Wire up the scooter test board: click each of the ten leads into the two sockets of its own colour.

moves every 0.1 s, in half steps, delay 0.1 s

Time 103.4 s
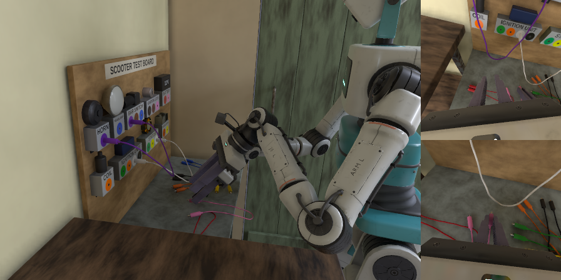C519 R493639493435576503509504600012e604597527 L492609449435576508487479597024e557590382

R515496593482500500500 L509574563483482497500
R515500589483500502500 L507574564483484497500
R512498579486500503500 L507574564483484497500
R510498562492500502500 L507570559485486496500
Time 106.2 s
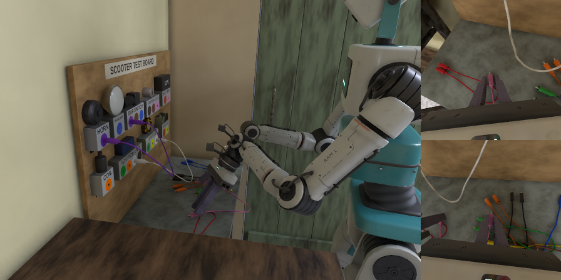C519 R497638520435575490509521597012e615599537 L494643474447583483470500595024e558593416

L498502519
L495500525
L495500525
L498506514
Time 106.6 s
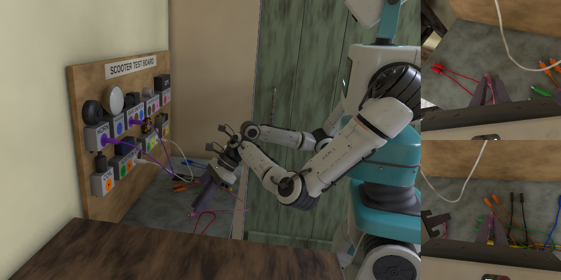C519 R497638520435575490509520597012e615599537 L493644479447583483469500595024e558592421

L500510504
L500508500
L500504500
hold
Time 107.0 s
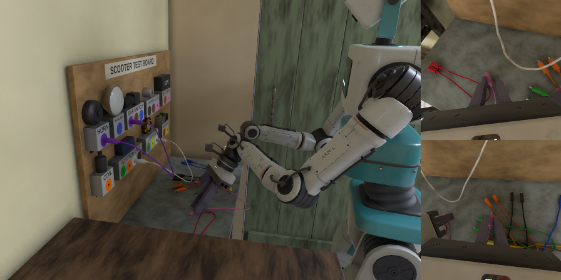C519 R497638520435575490509521597012e615599537 L493645479447583483470500595024e558592422

L500500500500500500477
hold
hold
hold
